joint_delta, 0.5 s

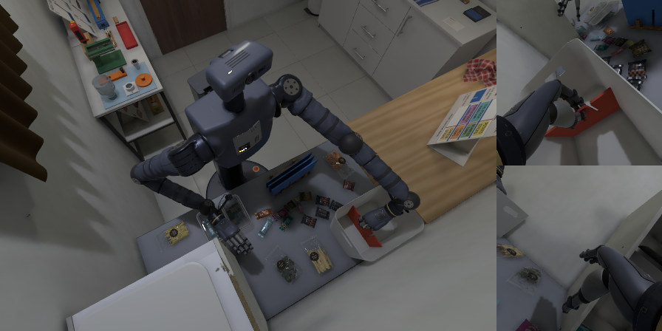R joints -44 33 -10 129 -100 -24 114, 371 -233 153, 78 4 -62, 61 13 78, 96, tips 15 -12 123, 21 106 124, 4 106 125, -13 107 122, -28 104 102. L joints 64 21 -47 25 90 -91 -108, 625 249 114, 1 -6 -100, 22 97 -6, 1, tips 14 -39 125, 23 -55 125, 6 -55 125, -10 -43 56, -22 -42 51. Torso joints 741. Base. Camera 516 -277 1274, -34 23 -91, 62 79 -3

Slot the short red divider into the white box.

R500500500500500500500500t500500500i500500500r500500500 L501495500488498503492502t500502500i500498500m500498500r500500500l501500500 B500500500
